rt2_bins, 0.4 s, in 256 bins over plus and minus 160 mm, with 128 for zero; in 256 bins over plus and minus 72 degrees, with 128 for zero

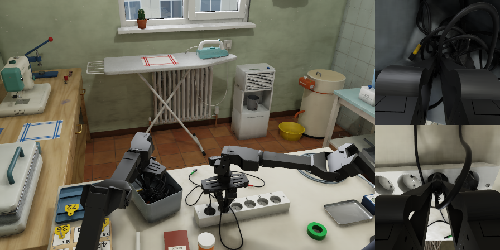R 393 -21 56, 0 -1 -100, 7 100 -1, 13. L 571 200 53, 2 -1 -100, -73 -69 -1, 3. Camera -299 346 789, 83 -28 -48, -32 -95 1

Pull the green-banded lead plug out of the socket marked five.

0 128 128 130 128 128 128 244 127 130 128 129 129 117 178
